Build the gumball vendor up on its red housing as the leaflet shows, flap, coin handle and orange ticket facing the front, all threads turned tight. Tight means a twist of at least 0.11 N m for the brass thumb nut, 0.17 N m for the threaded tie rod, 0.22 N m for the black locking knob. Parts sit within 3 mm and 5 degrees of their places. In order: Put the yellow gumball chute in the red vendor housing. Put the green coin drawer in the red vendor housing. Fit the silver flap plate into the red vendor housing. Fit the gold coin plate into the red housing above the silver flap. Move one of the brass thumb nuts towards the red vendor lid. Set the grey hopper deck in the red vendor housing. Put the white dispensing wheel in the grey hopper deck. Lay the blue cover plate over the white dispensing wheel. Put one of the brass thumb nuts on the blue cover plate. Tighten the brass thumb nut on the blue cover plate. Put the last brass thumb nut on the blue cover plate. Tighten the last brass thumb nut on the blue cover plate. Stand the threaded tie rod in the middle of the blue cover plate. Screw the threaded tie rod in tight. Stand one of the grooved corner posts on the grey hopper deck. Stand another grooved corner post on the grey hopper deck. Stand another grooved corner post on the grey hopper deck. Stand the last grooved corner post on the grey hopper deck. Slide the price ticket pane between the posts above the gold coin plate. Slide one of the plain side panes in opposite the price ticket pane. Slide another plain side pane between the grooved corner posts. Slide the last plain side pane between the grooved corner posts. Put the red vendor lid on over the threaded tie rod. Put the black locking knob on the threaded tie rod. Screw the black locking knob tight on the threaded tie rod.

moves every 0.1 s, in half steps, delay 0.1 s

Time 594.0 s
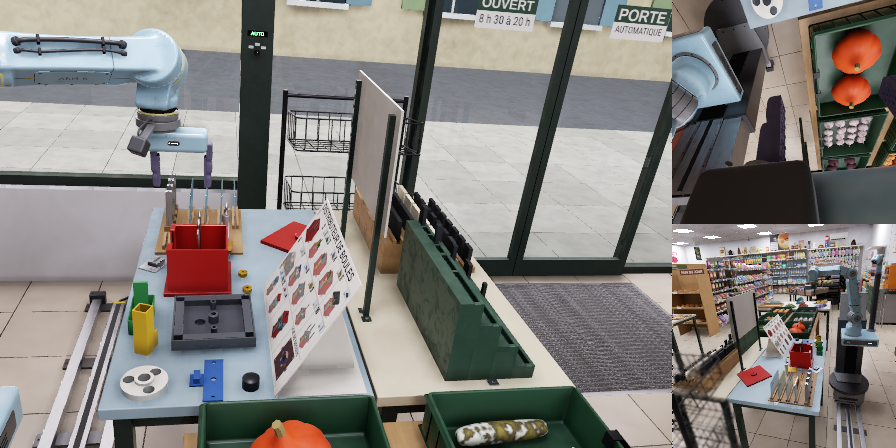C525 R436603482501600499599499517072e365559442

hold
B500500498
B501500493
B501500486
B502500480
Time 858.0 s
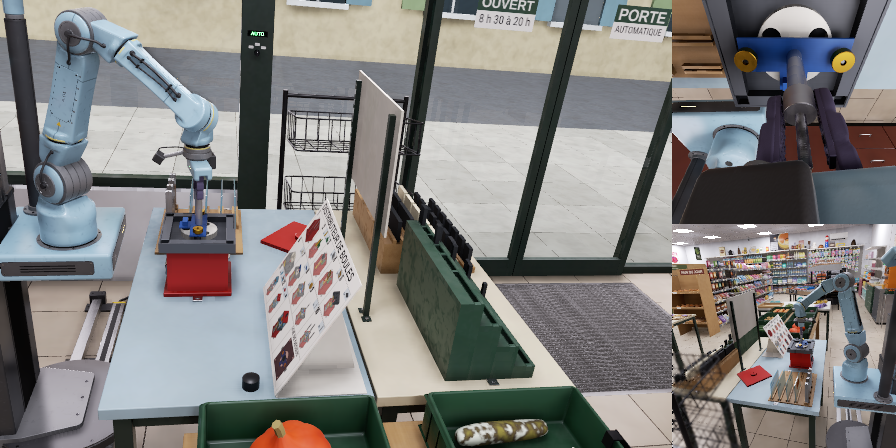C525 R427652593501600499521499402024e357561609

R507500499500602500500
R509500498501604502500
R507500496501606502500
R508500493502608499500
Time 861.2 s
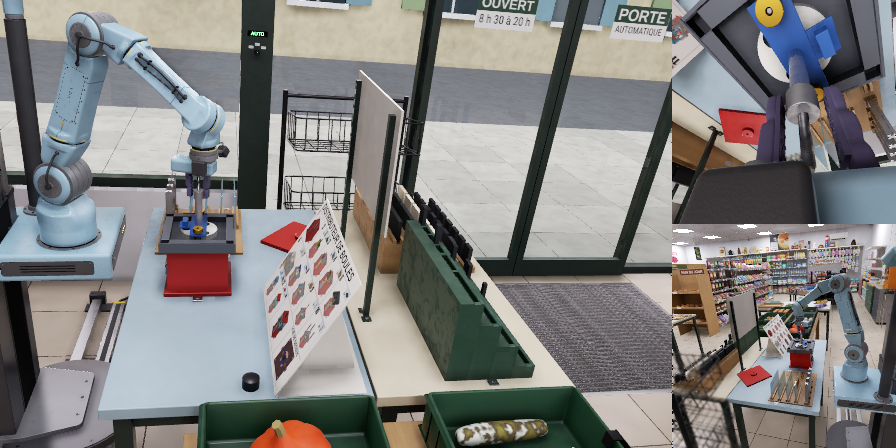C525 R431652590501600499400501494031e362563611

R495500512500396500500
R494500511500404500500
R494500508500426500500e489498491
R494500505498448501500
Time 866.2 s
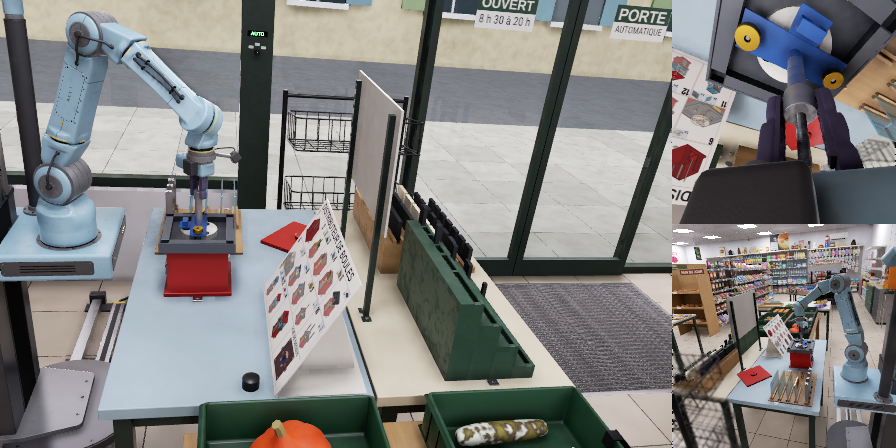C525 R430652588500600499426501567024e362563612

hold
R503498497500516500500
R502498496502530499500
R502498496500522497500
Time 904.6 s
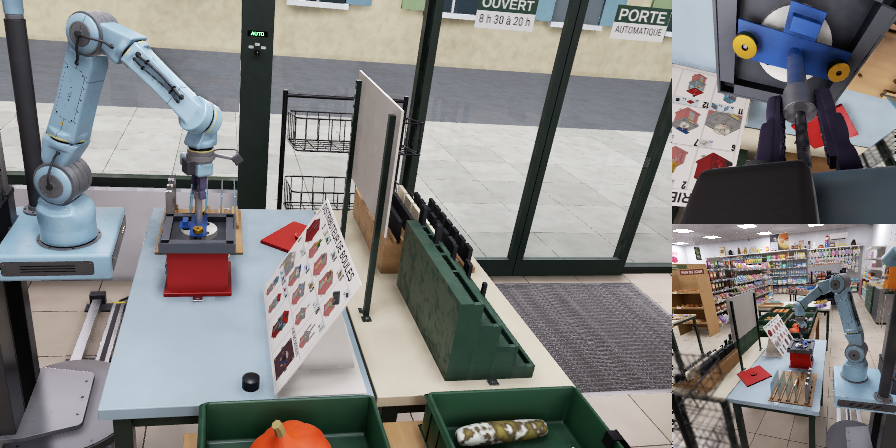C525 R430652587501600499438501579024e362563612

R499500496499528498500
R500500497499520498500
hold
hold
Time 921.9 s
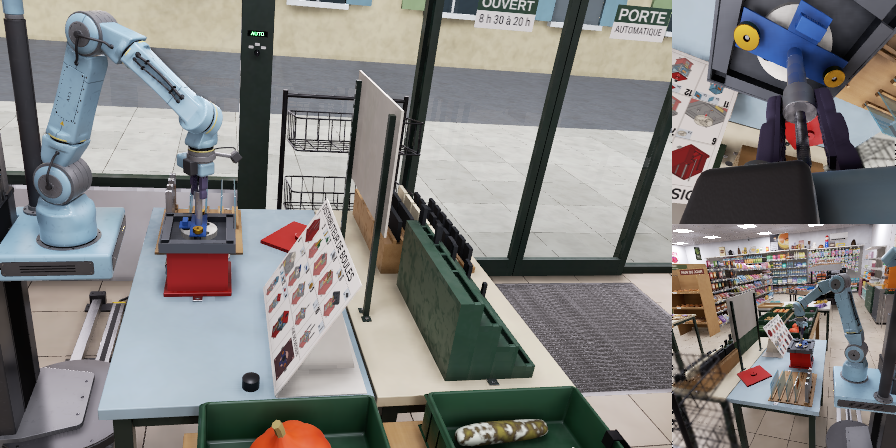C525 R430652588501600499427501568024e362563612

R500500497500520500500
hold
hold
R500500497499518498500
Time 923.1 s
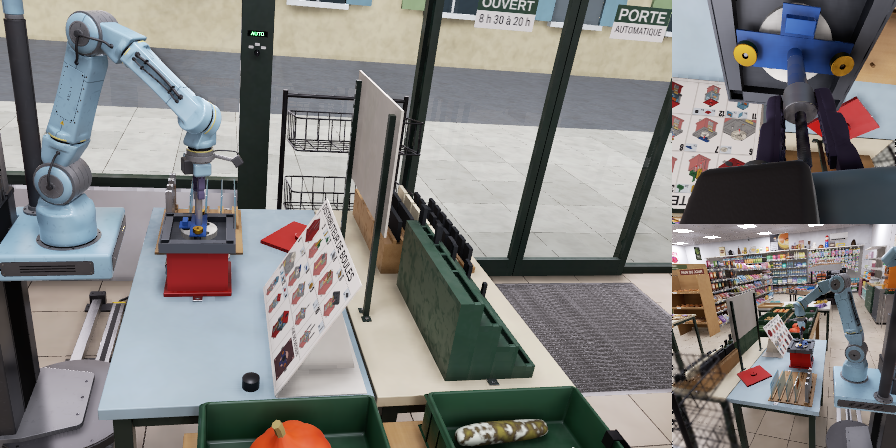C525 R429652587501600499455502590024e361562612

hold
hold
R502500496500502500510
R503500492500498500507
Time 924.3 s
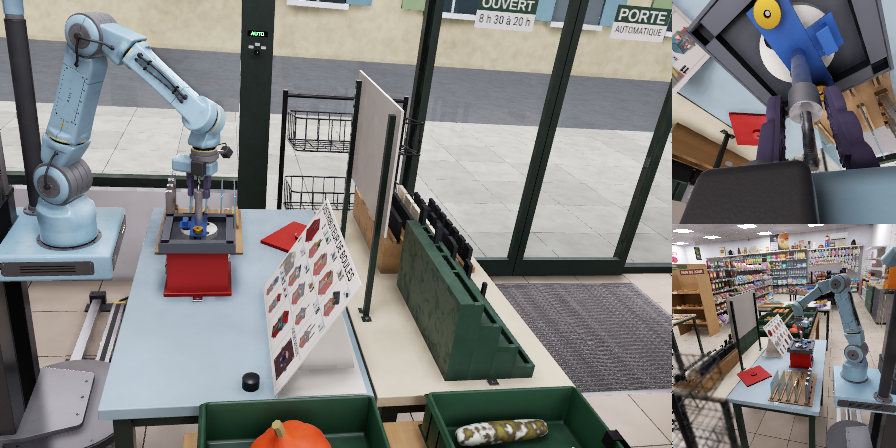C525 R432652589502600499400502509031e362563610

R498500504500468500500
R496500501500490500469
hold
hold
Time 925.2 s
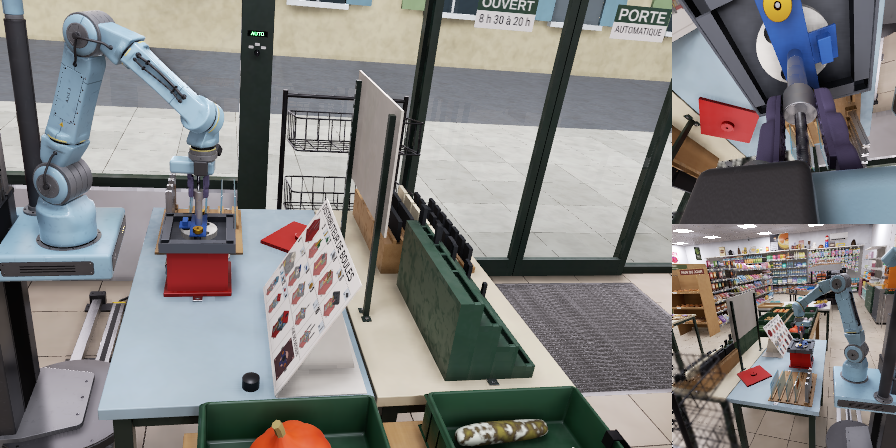C525 R431652590501600499400501496024e361563610

R500500494500548500500
R502500496500542500500
R502500496500536500500
R500500497502530499500
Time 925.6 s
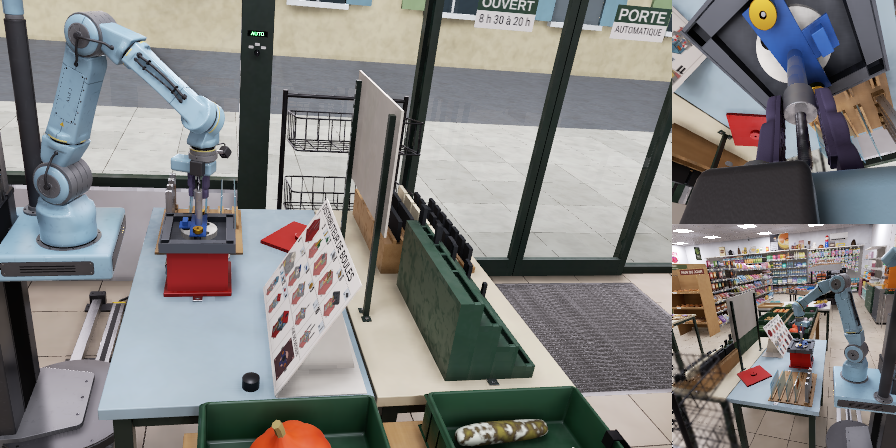C525 R431652589500600498404501528024e362563610

R502500499502518499500
hold
hold
R503500500499516498500
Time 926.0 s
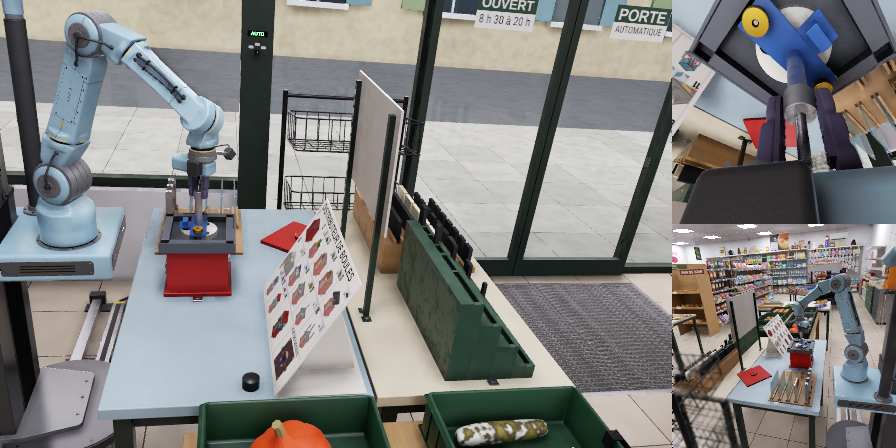C525 R430652588500600499408501539024e362563610

R502500499499528498500
R502500499499520498500
hold
hold
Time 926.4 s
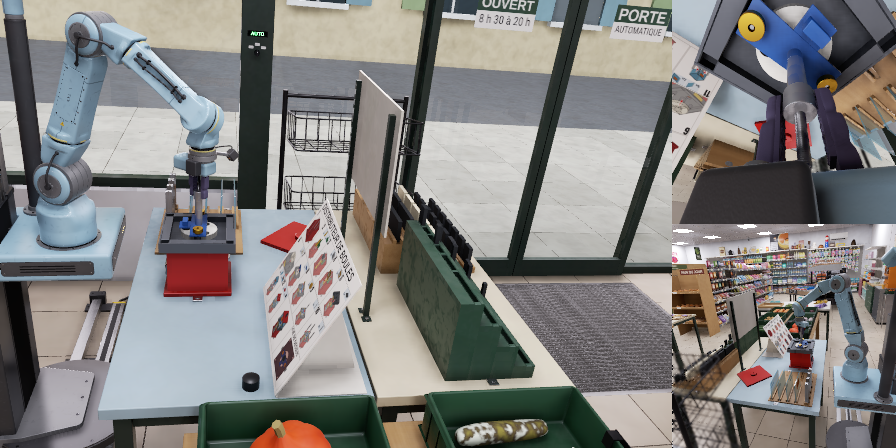C525 R430652588500600498413501550024e362563611

R502498499502516499500
R500498497502528499500
R500498497502520499500
hold
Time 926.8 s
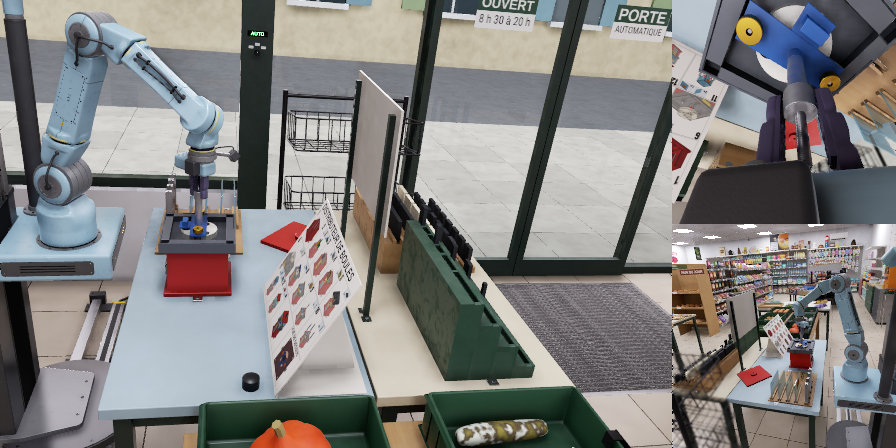C525 R430652588500600499419501559024e362563611

hold
R500500497499516498500
R499500496499528498500
R500500497499520498500
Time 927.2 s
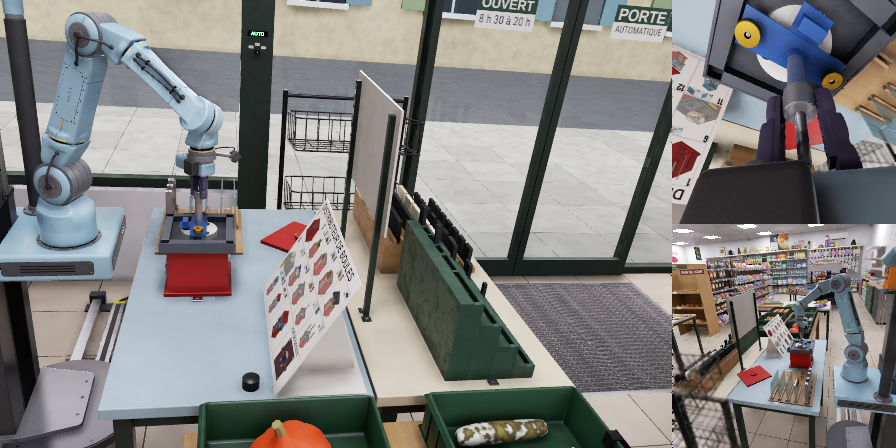C525 R430652588501600499426501567024e361563611

hold
hold
R500500497500516500500
R499500496500528500500
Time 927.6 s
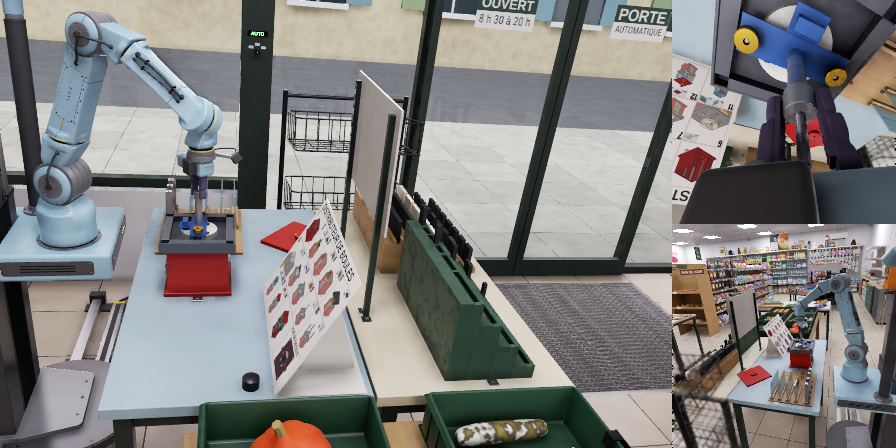C525 R430652588501600499430502572024e361563611

R500500497502520499500
hold
R502500499499502498500
hold
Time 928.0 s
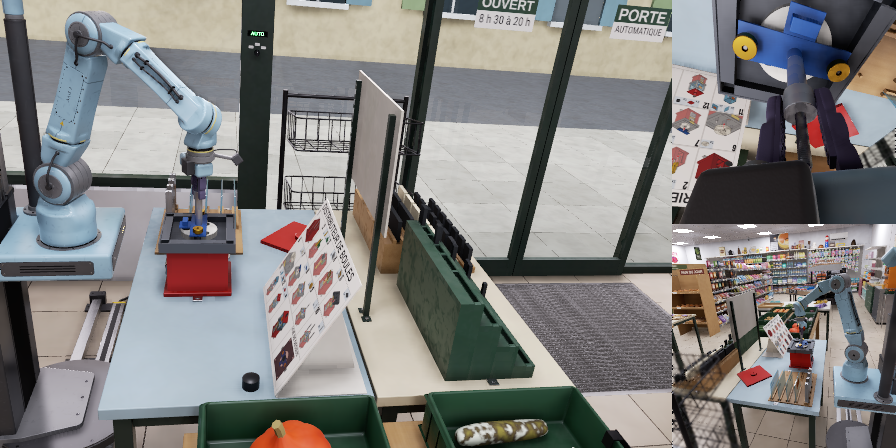C525 R430652587501600499439501579024e361563611

hold
R500500497500516500500
R500500497500526500500
R500500497499520498500
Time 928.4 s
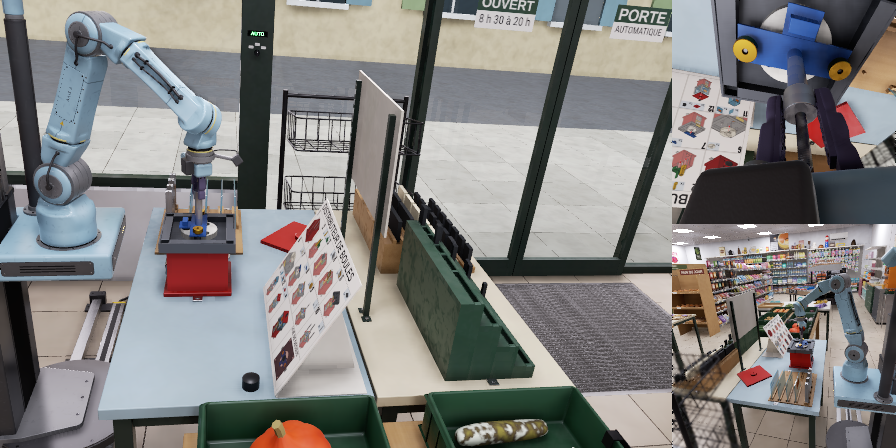C525 R429652587501600499447501585024e361563612

hold
hold
R500500497500514500500
R499500496500526500500
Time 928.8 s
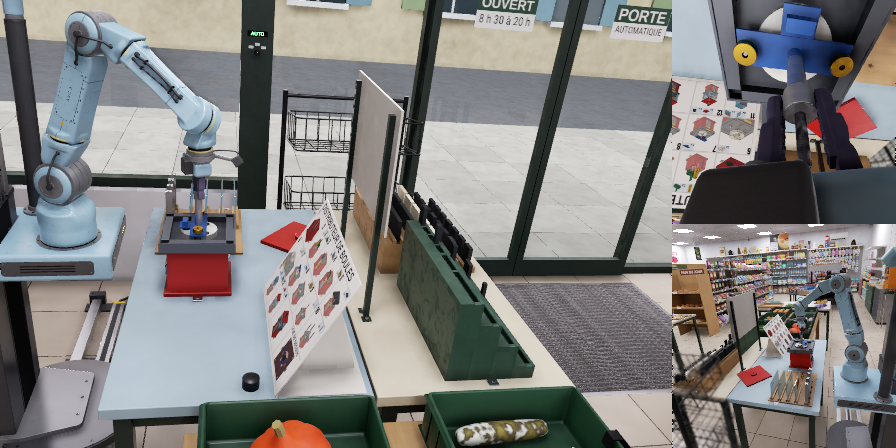C525 R429652587501600499454501589024e361563612

R500500497500520500500
hold
hold
R503500495499502498510
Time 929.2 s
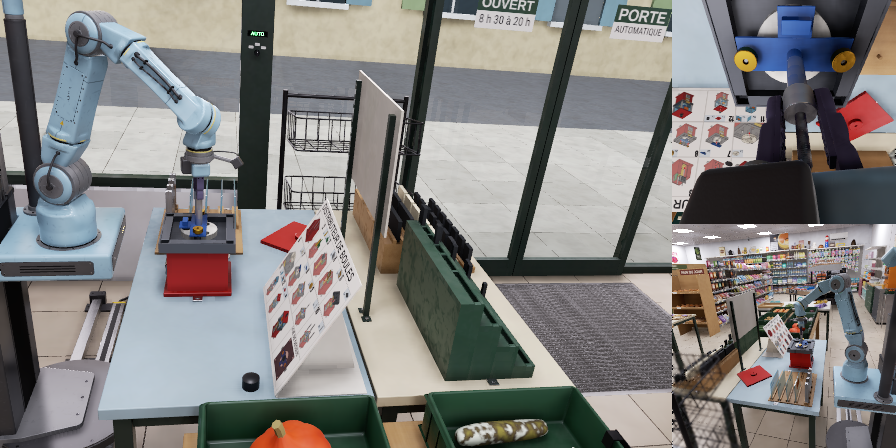C525 R429652587500600499461501592024e361563612

R505500493499498498507
R506500495499480498500
R505500503500456500500
R507500508498428501500
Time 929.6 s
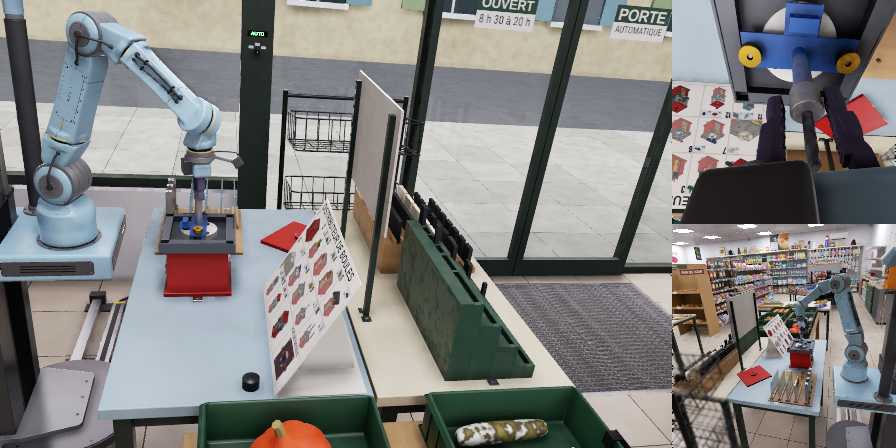C525 R430652586501600499447502585031e362563612

R509500508498406501500
R509500511500398500500
R506500513500402500500
R502500511498418501500
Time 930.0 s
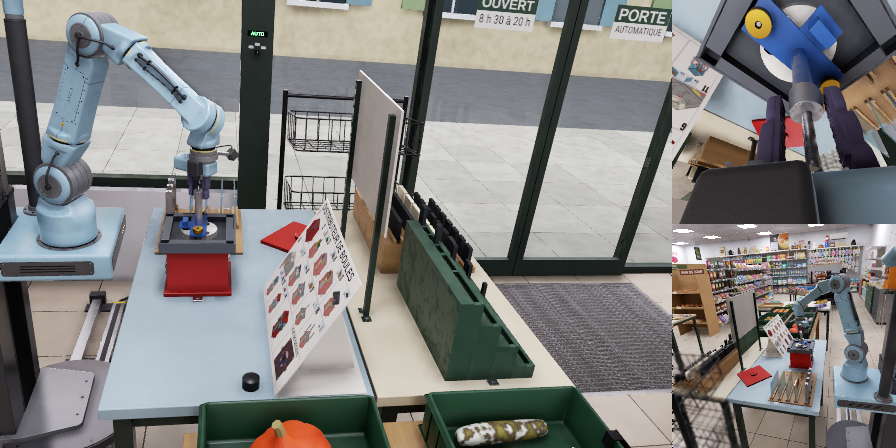C525 R432652589501600499404502528031e362563611

R499500508498440501500
R498500504500468500500
R496500501500490500469
hold
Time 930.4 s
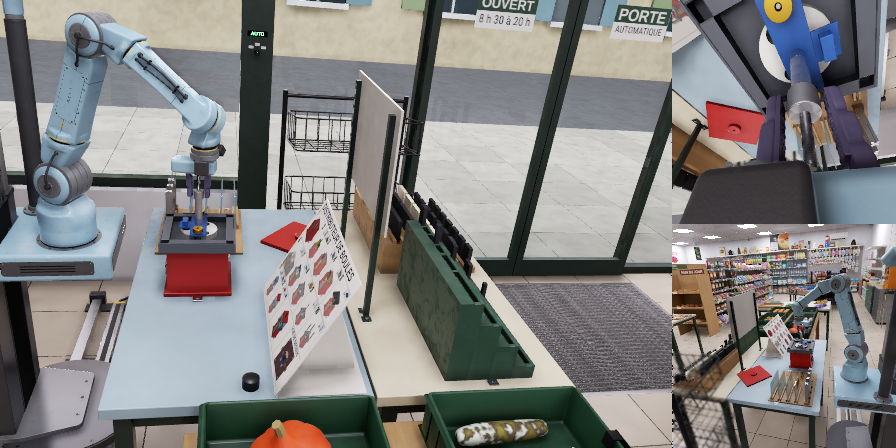C525 R431652590501600499400501500030e361563610

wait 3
R503500500
hold
hold
R503500497502522499500e499500493
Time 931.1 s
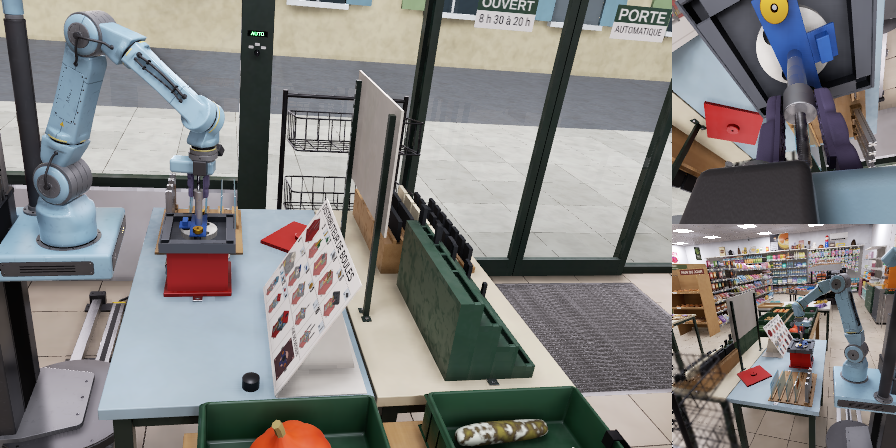C525 R431652590501600498400501500024e361563610

R502500496502544499500
R502500496502548499500
R502500499502542499500
R502500496500536500500
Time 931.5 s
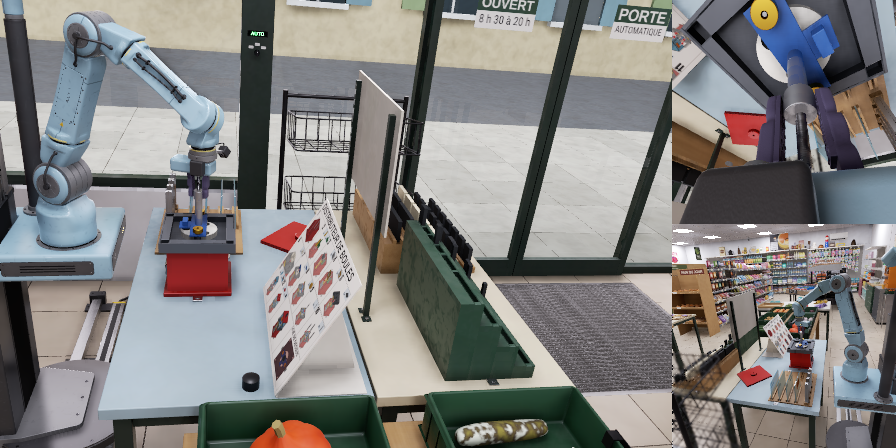C525 R431652589501600499404501527024e361563610

R502500496499530498500
R502500499500518497500
hold
hold
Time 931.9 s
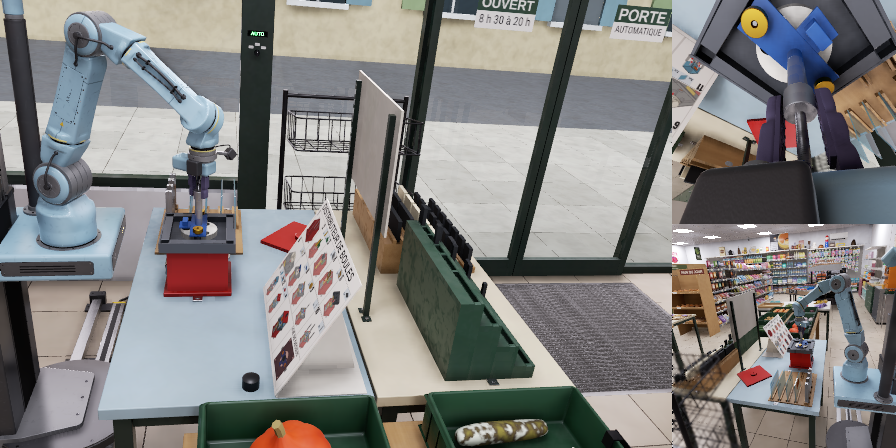C525 R430652588501600499410501543024e361563610

R503500497500516500500
R502500496500530500500
R502500496499524498500
R503500500
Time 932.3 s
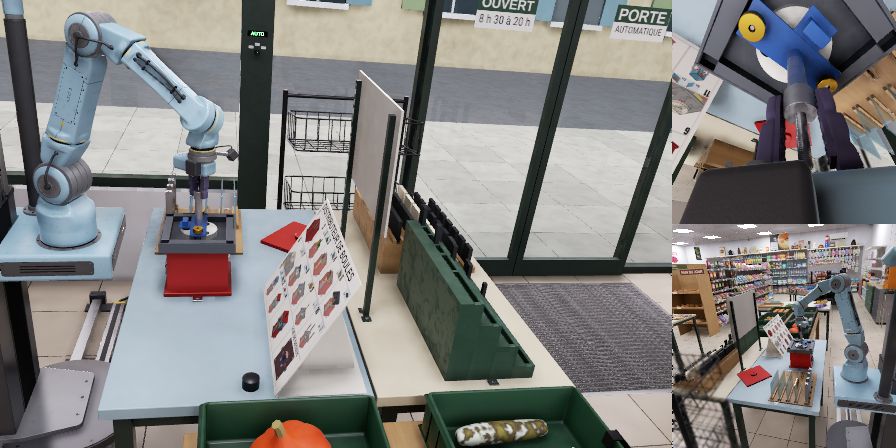C525 R430652588500600499415501553024e361563610

hold
R503500500502502499500
hold
hold
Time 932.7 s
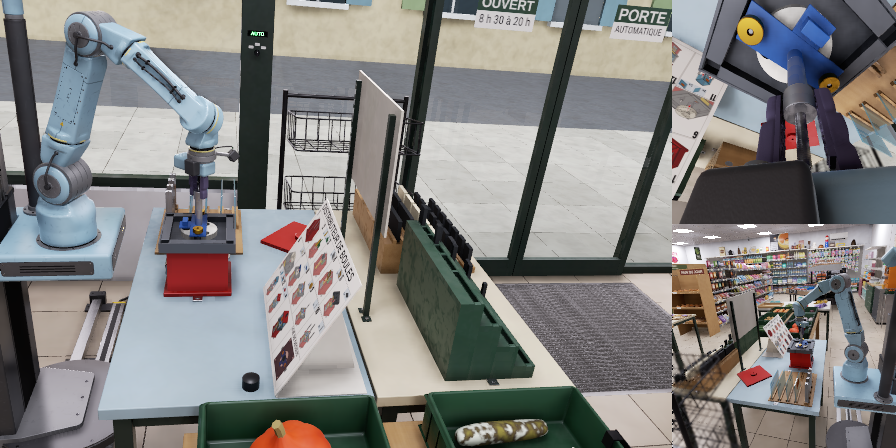C525 R430652588501600499416501555024e361563610

R503500497500514500500
R503500497502526499500
R503500497500522497500
hold
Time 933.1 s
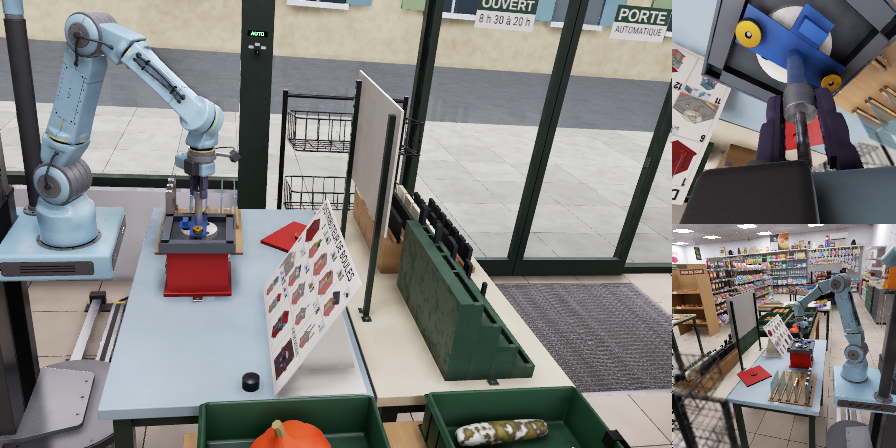C525 R430652588501600499423501564024e361563611

hold
R500500497500516500500
R499498496500528500500
R500498497499522498500
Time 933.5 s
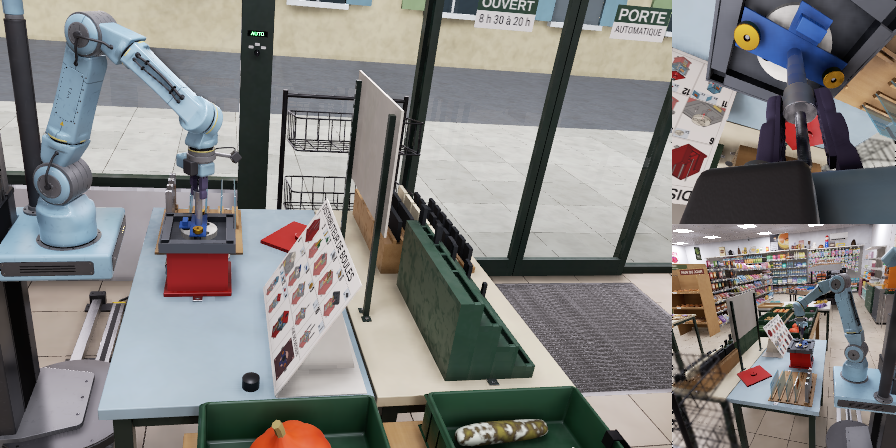C525 R430652588501600499427501568024e361563611

hold
hold
R502500499500516500500
R500500497500530500500
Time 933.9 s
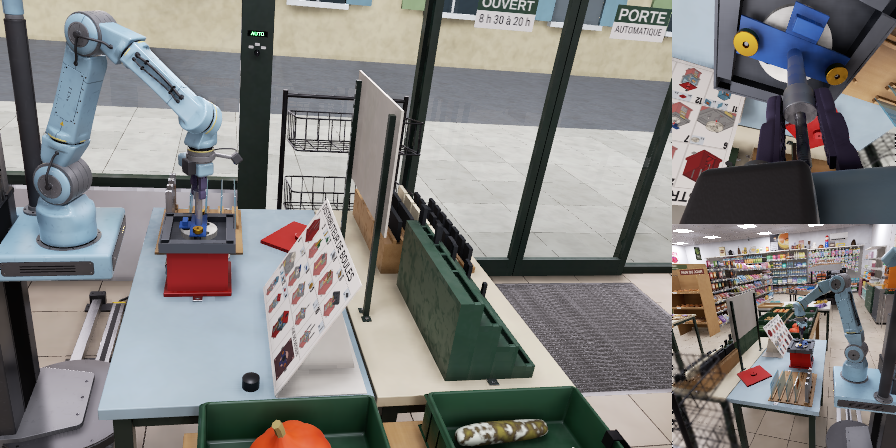C525 R430652587501600499434501575024e361563611

R502500496500522500500
hold
R500500497499502498500
hold
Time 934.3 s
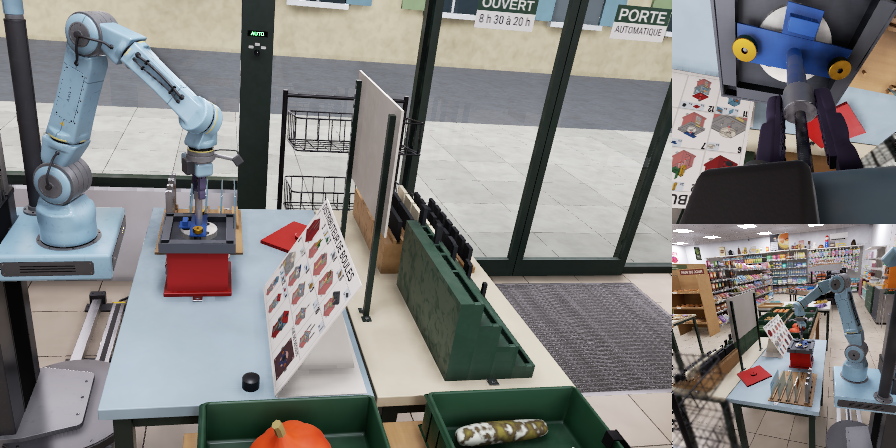C525 R430652587500600499443501582024e361563611

hold
R499500496499516498500
R499500496499528498500
R499500496500522500500
hold
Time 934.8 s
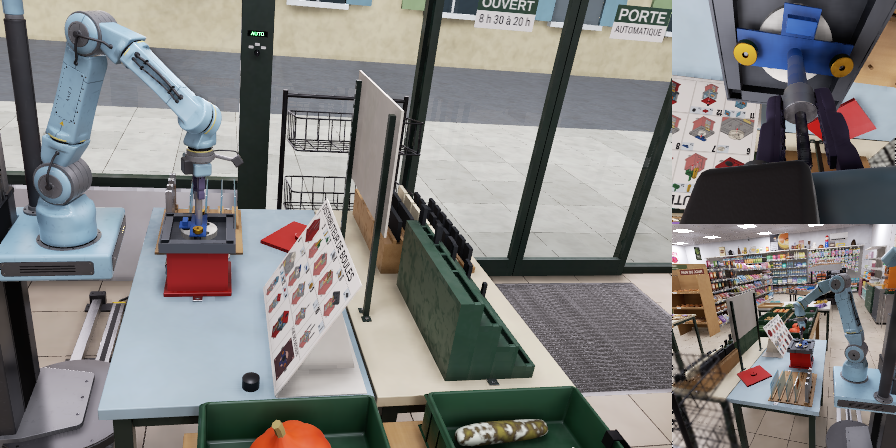C525 R429652587501600499453501588024e361563612

hold
R500500497499514498500
R499500496499526498500
R500500497499522498500
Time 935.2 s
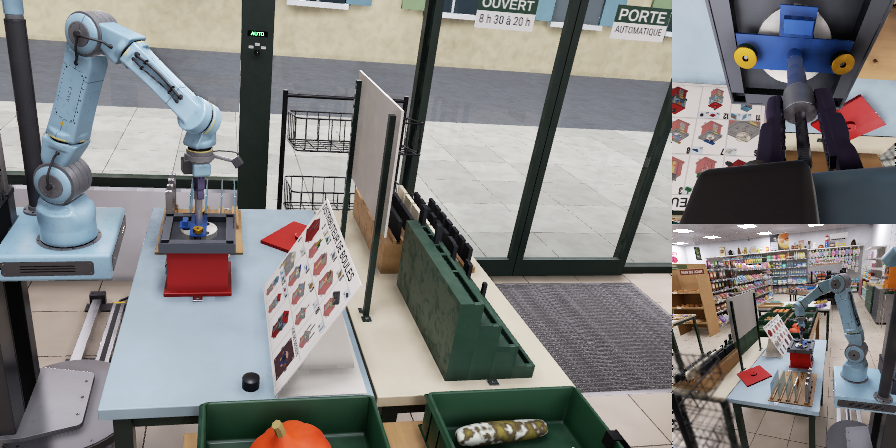C525 R429652587501600499460501592024e361562612

hold
hold
R503500495500502500510
R503500492500498500507
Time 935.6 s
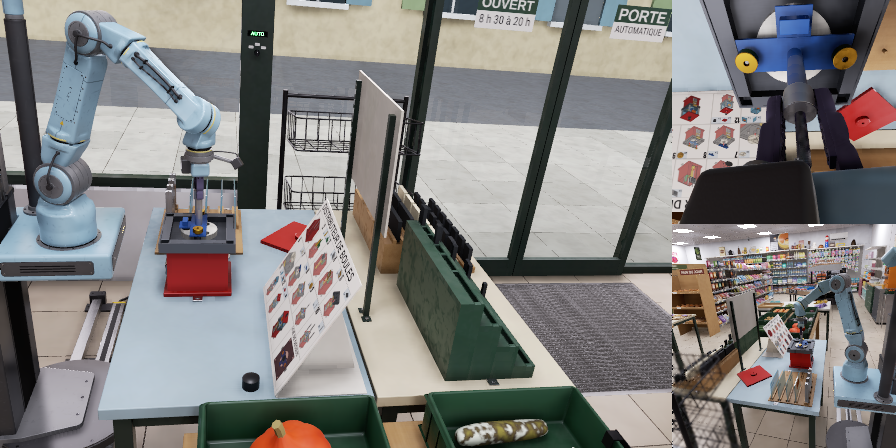C525 R429652587501600499467502594024e361562612

R506500492499478498500
R506500500499454498500
R508500506500428500500
R511500509500408500500
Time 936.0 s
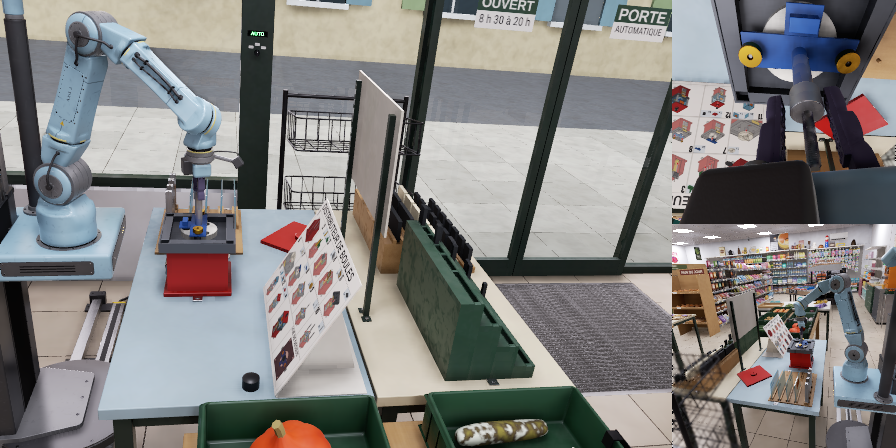C525 R430652586501600498445502583031e362563611

R508500512500400500500
R505500512498400501500
R504500510498418501500
R502500509500442500500
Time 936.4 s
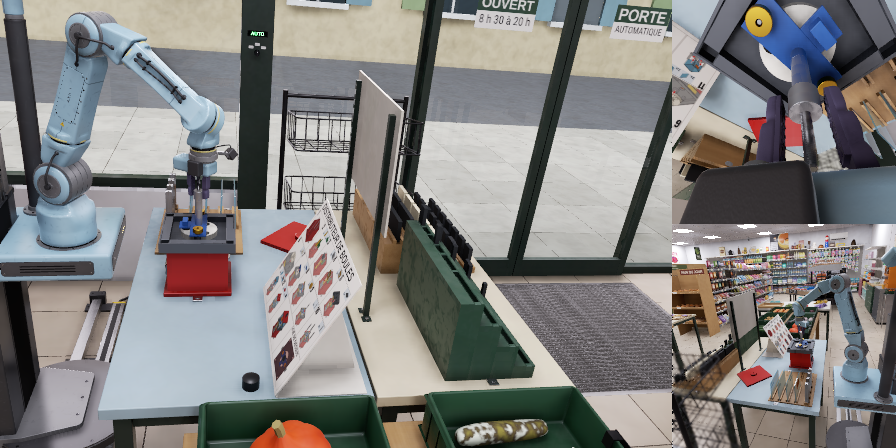C525 R432652588501600499403501525031e362563610

R497500505500468500500
R494500502500490500469
hold
hold
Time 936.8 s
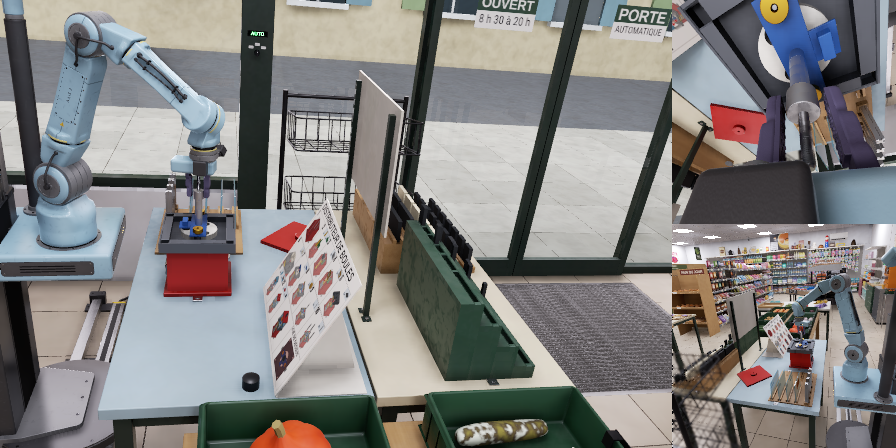C525 R431652590501600499400501505027e361563610

hold
hold
hold
R503500497500522500500
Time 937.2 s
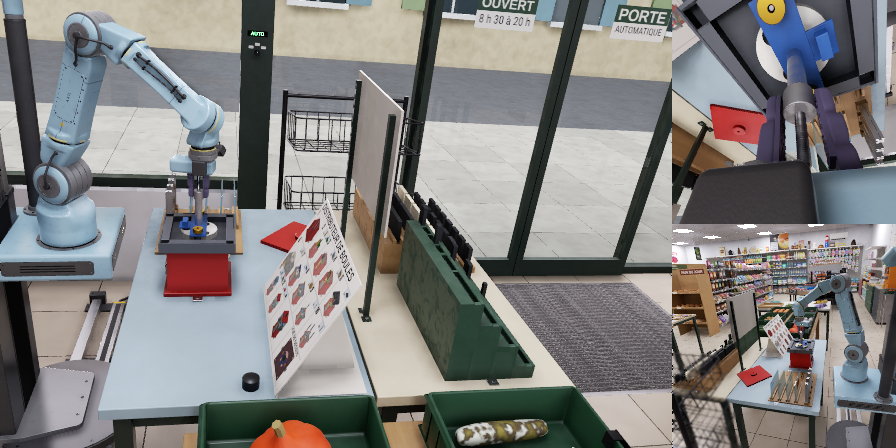C525 R431652590501600499400501506024e361563610

R503500495500542500500
R502500496502546499500
R502500496502544499500
R503500497500538500500
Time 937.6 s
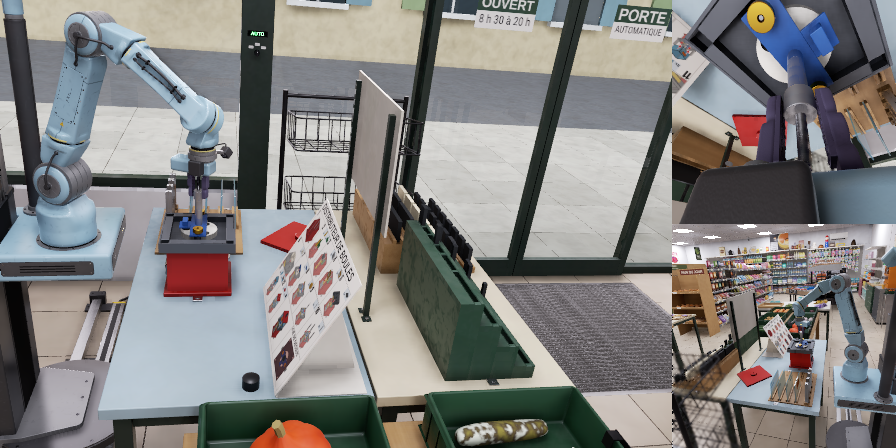C525 R430652588501600499406501535024e362563610

R503500497499530498500
R503500497499518498500
hold
hold
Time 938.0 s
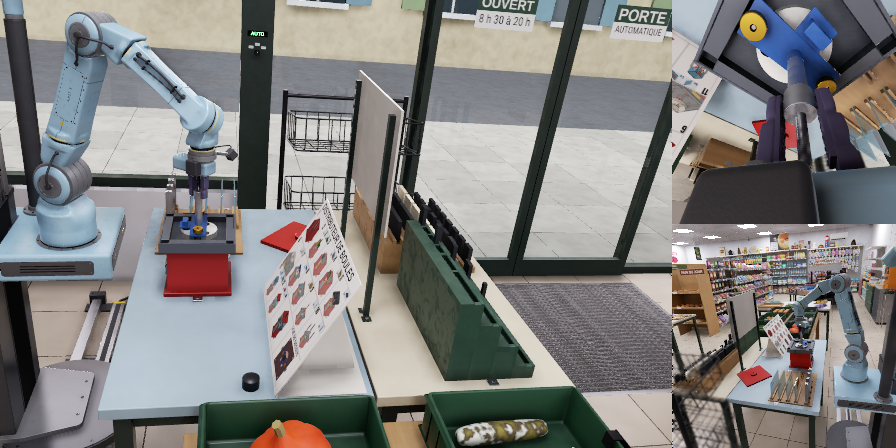C525 R430652588500600499412501547024e362563611

R501500502502506499500
R501500502502510499500
R498500501500520497500
R498500501499528498500
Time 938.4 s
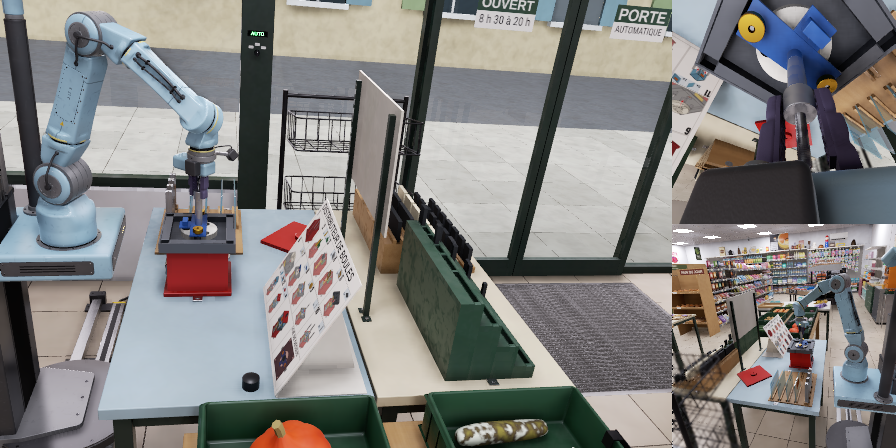C525 R430652588501600499415502553024e361563611

R497500500500536500500
R496500498502540499500
R496500498502536499500
R496500498500528500500
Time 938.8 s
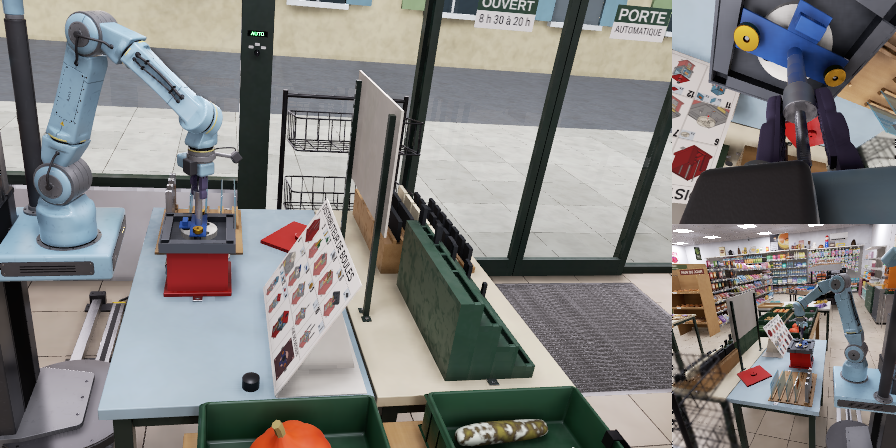C525 R430652588501600499431502573024e361563612

R497500500500518500500
hold
R497500500500504500500
hold
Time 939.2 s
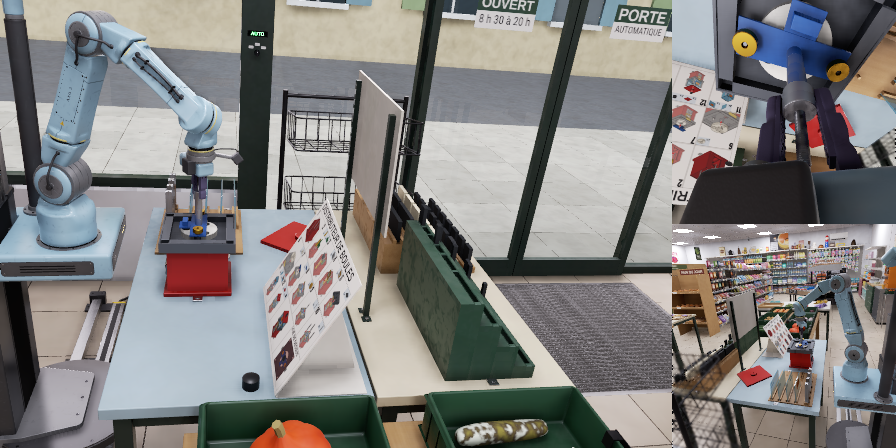C525 R430652588501600499437502577024e361563612

R497500500500502500510
R497500500500502500508
hold
hold
hold
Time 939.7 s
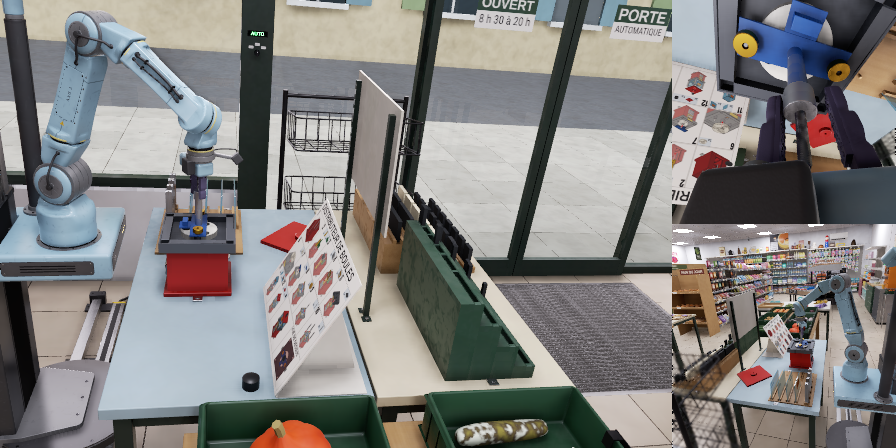C525 R430652587501600499437502578032e361562612

R500488500
R500470497
R500444497
R500424503
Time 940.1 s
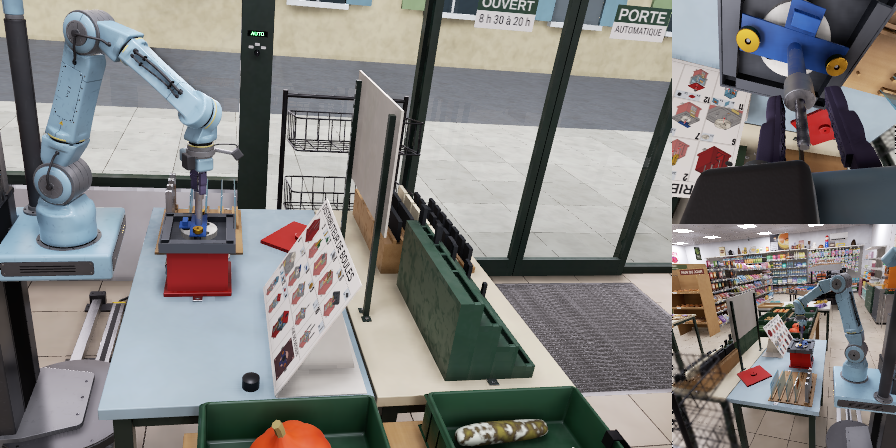C525 R430648587501600499437502578032e360562612

R499420520500492500500
R496436541500484500500
R495482568498476501500
R494524585498470501500
